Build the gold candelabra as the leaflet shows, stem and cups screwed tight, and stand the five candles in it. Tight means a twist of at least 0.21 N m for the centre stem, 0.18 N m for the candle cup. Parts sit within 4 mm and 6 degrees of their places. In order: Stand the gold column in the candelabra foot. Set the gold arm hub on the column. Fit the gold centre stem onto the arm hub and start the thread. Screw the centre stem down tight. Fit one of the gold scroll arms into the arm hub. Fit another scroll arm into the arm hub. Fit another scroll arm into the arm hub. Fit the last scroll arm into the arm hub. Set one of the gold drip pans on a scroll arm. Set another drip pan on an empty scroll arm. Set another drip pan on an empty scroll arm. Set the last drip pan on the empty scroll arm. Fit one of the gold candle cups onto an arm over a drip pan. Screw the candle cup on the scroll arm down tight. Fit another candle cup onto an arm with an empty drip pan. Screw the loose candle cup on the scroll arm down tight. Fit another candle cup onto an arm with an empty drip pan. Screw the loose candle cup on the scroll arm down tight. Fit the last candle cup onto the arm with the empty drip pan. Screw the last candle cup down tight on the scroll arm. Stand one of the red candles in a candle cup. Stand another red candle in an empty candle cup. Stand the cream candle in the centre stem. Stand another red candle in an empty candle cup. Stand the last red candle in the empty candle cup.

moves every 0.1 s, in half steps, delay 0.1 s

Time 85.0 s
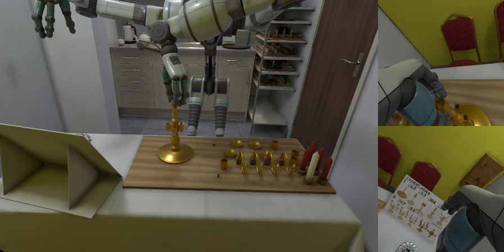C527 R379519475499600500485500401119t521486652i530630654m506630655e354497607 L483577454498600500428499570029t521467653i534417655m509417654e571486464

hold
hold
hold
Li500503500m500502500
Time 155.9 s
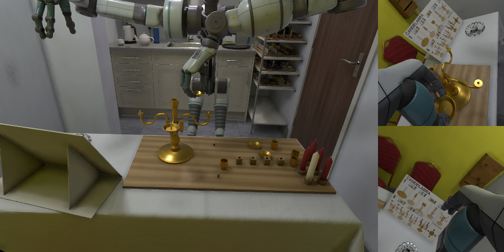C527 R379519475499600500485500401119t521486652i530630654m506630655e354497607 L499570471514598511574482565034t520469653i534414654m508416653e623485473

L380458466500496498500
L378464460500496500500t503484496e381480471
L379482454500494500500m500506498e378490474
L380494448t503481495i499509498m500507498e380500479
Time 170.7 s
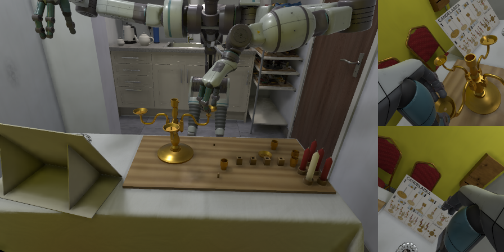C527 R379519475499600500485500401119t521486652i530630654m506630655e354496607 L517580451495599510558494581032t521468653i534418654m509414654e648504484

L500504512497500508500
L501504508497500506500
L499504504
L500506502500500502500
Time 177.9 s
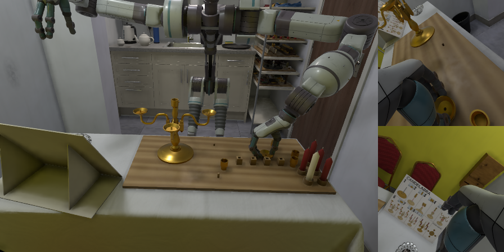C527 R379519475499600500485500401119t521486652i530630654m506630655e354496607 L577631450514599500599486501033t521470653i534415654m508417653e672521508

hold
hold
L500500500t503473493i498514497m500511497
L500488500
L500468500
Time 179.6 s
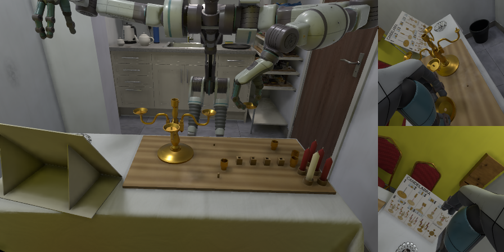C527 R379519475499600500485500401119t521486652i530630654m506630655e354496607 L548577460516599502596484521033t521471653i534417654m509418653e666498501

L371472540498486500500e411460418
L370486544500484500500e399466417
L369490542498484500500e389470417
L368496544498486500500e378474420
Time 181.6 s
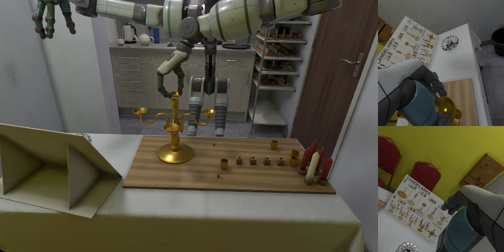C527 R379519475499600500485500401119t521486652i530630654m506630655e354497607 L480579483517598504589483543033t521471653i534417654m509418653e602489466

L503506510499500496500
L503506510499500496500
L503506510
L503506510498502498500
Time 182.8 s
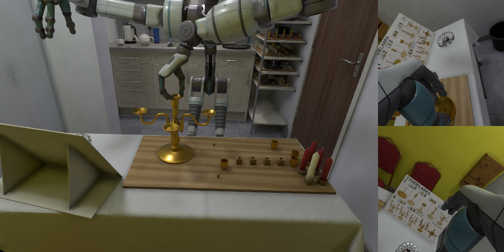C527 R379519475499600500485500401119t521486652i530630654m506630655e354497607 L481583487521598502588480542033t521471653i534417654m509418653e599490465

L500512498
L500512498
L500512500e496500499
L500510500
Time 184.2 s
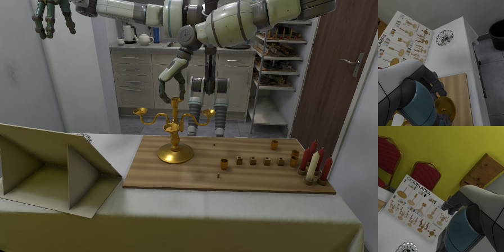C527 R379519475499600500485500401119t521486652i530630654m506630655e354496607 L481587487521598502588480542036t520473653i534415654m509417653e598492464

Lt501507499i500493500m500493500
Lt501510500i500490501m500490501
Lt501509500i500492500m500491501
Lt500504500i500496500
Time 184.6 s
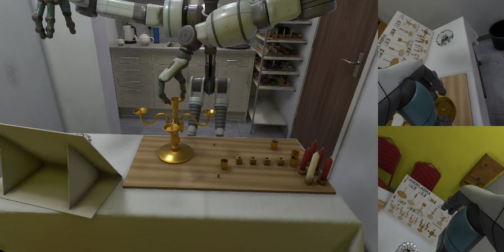C527 R379519475499600500485500401119t521486652i530630654m506630655e354496607 L481587487521598502588480542052t521480653i534407655m508408654e598492464

Lt500499500
hold
Lt500497500
Lm501499500
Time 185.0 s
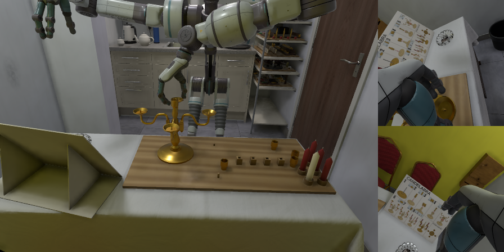C527 R379519475499600500485500401119t521486652i530630654m506630655e354496607 L481587487521598502588480542056t521481653i534405654m508405654e598492464

hold
L500498500
L500482498t500498500
L503462496
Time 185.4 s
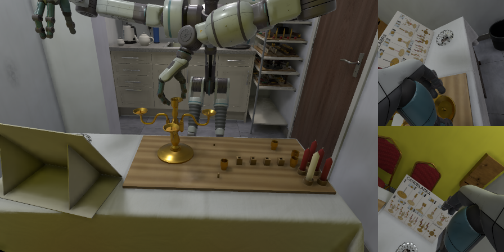C527 R379519475499600500485500401119t521486652i530630654m506630655e354496607 L481586487521598502588480542055t521480653i534405654m509404654e598491464

L517438480500498502500t500499500
L536424459498496502500t500501500e563456523
Re500498500 L561426430497492504500e594460536
L577440412499490506500e611478540
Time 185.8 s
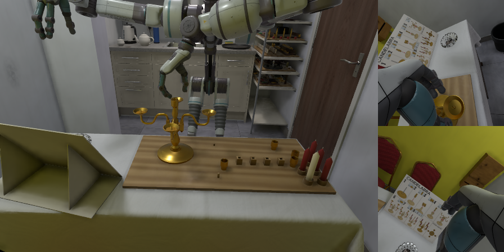C527 R379519475500600500485500401119t521486652i530630654m506630655e354496608 L486574481520598501588481544054t521479653i534405654m509404654e610483469

L589468402499488508500e619502544
L592486396497488510500
L591520400497486508500
L587534399497486508500e590542537
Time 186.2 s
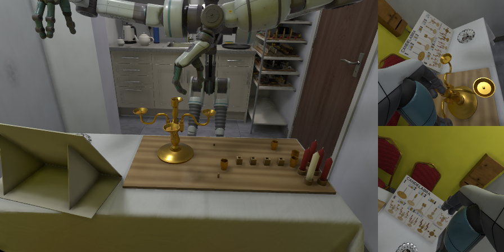C527 R379519475500600500485500401119t521486652i530630654m506630655e354497607 L505569459513599501584488552055t521480653i534405654m509404654e633487477

L582560407497486508500e574550533
L577576412497486510500e564558530
L570594423499484510500e553564524
L565602431499486510500e542564520
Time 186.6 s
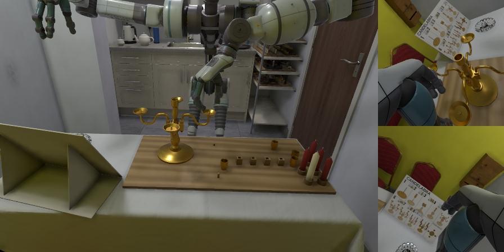C527 R379519475499600500485500401119t521486652i530630654m506630655e354497608 L519580443508600501580493560055t521480653i534405654m509404654e646498483

L555616441497486508500e527570512
L546620450497488508500e519572509
L533618464497490508500e508568503
L524610477497492506500
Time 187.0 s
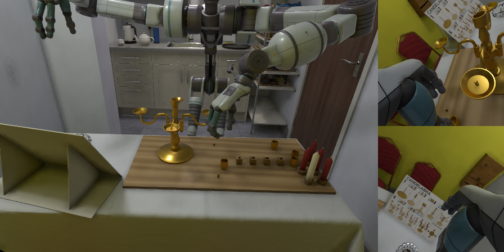C527 R379519475499600500485500401119t521486652i530630654m506630655e354496608 L530603431502600501574498567055t521480653i534405654m509404654e650511485

L510584487
L503558494
L496528499
L498512502
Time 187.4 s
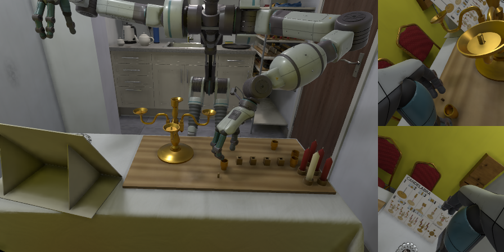C527 R379519475499600500485500401119t521486652i530630654m506630655e354496607 L532619429500600500573500569055t521480653i534405654m509404654e649519485

hold
hold
hold
L500512500t500497500i500503500m500503500
L500526500t500495500i500505500m500504500
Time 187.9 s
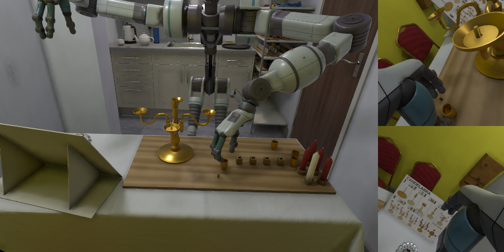C527 R379519475499600500485500401119t521486652i530630654m506630655e354496607 L532619429500600499573500569055t521480653i534405654m509404654e649520485

L500538502502500500500m500504500
L500540500t500496500i500504500m500504500e491516495
L500534500t500497500i500504500m500504500
L500522500t500497500i500504500m500504500
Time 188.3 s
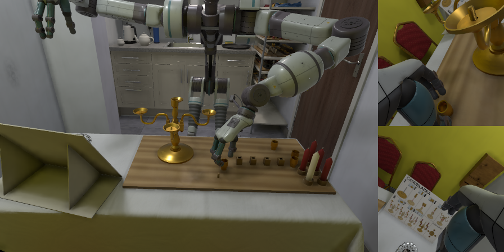C527 R379519475499600500485500401119t521486652i530630654m506630655e354496607 L532626429500600501573500569044t522475653i534410654m509409654e648523484

Lt500497500i500504500m500504500
L500502500t500497500i500504500m500504500
Lt500497500i500504500m500504500
Lt500496500i500504500m500504500
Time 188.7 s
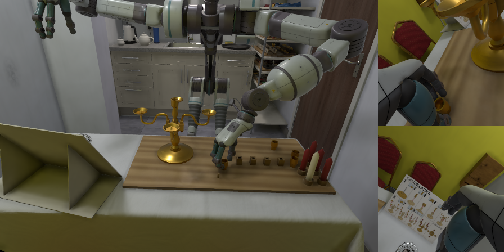C527 R379519475499600500485500401119t521486652i530630654m506630655e354496607 L532628429500600500573500569036t522471653i534416654m509415654e648524484

Li500504500m500504500
Lt500496500i500504500m500504500
Lt500496500i500504500m500504500
Lt499496500i500504500m500504500
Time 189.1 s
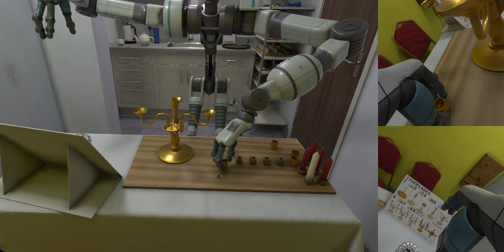C527 R379519475499600500485500401119t521486652i530630654m506630654e354496607 L532628429500600500573500569027t522467653i534421654m509419654e648524484

Lt499496500i500504500m500499500
Lt500499500i500505500
Lt500496499i499502499m500502499
Lt502486496i498506498m499508498
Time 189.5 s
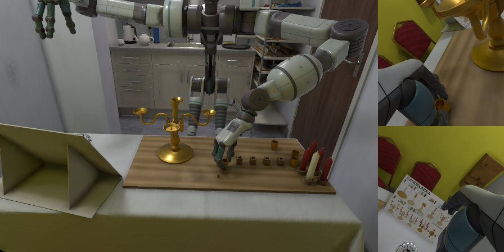C527 R379519475499600500485500401119t521486652i530630654m506630655e354496607 L532628429500600500573500569022t521465653i534424655m509420654e648524484

Lt502480494i498508497m499511497
Lt502484496i499507498m499507498
Lt502483495i499509497m500508497
L500490500
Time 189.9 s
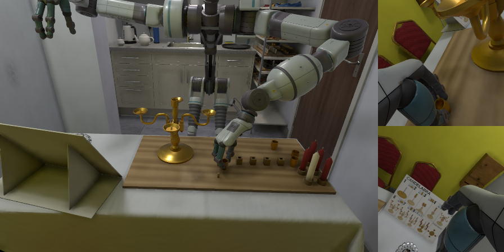C527 R379519475499600500485500401119t521486652i530630654m506630655e354496607 L532628429500600500573500569018t521462653i534424654m509422654e648524484

L500474500
L494446499500490500500
L486418498500476500500e504472501
L479406495502462500500t502480494i498510497m499510496e497474495
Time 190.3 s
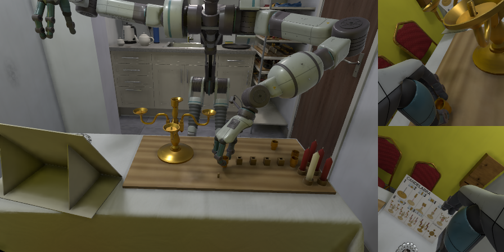C527 R379519475499600500485500401119t521486652i530630654m506630655e354496607 L531621429500600500570500572018t521462653i534425654m509422654e649521484

L473408494502450500500t502478493i498511496m499511495e482478485
L468420495502442498500t503475492i498512496m499512495e467484475
L463426493500440498500e449482464
L459430492500440498500t503474491i498513495m499513495e435480458
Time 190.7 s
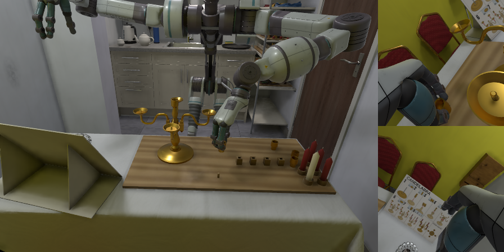C527 R379519475499600500485500401119t521486652i530630654m506630655e354496608 L526604428499600502541499591017t521462653i534425654m509423654e643517481

L455432491500440498500e426480455
L452434493501440496500e412476451
L449436491501440496500e400474449
L445440492501440496500e392476452
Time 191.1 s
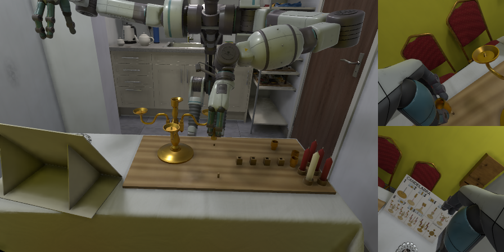C527 R379519475499600500485500401119t521486652i530630654m506630655e354496607 L517590426499600502501498600016t521461652i534425654m508423654e628513472

L441444489503440496500e387478455
L439446489503440496500e380478460
L437452489503440496500e376484464
L431454488501440496500e369472471
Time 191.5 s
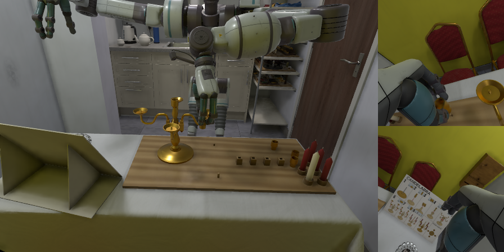C527 R379519475499600500485500401119t521486652i530630654m506630655e354496607 L506579425499600503460496592016t521461652i534425654m508423654e606509464

L427462489501440494500e360454478
L419466486501444494500e354428489
L413480485501452496500e353426499
L421494487500466498500e378452505
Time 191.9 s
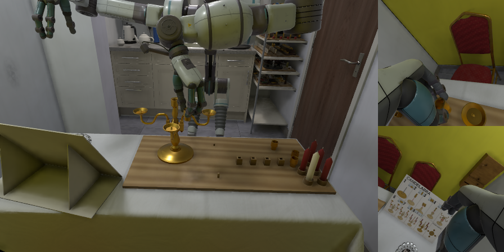C527 R379519475499600500485500401119t521486652i530630654m506630655e354496607 L489572422499600504425497566016t521461652i534425654m508423654e579498461

L447512492500482498500e425492503
L476520497e464510501
hold
L500500498498500502500
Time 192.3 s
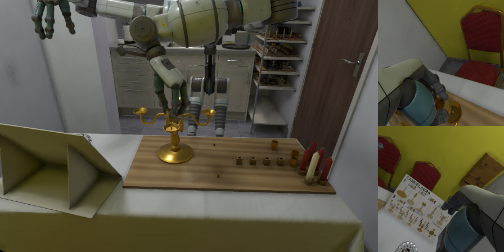C527 R378520475499600500485500401119t521486652i530630654m506630655e354496608 L482574421500600505420497560016t521461652i534425654m508423654e568497462

hold
hold
hold
hold
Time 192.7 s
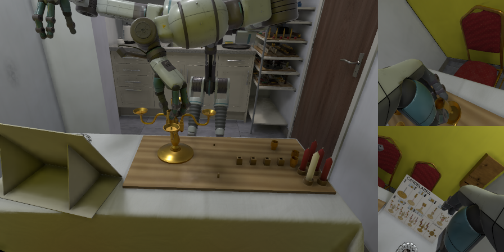C527 R379519475499600500485500401119t521486652i530630654m506630655e354496608 L482574421500600504420497560016t521461652i534425654m508423654e568497462

L500502500500500498500
L500504500501500496500
L500508500501500496500
L500510500501500496500
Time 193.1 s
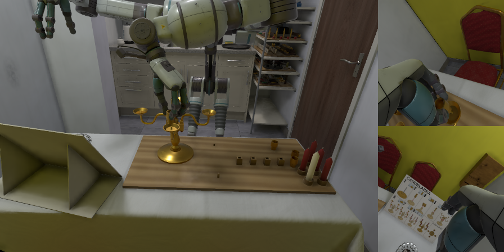C527 R379519475499600500485500401119t521486652i530630654m506630655e354496608 L482575421501600504420499560016t521461652i534425654m508423654e567498462

L500510500
L500510500498500498500
L500510498498500498500
L500510500500500498500
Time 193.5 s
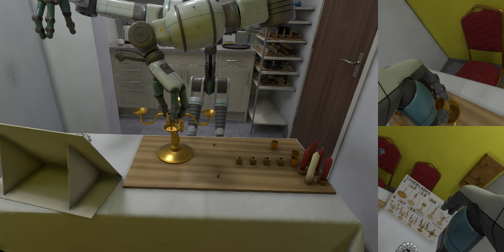C527 R379519475499600500485500401119t521486652i530630654m506630655e354496608 L482577420503600504420500560016t521461652i534425654m508423654e566499462

L498510500
L498510502
L500512502
L502512502
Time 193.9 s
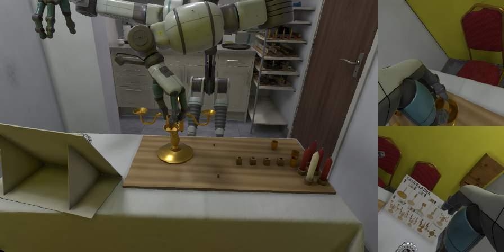C527 R379519475499600500485500401119t521486652i530630654m506630655e354496608 L482579420504600504420501560016t521461652i534425654m508423654e565500462

L502510500
hold
hold
L500500500499514504500
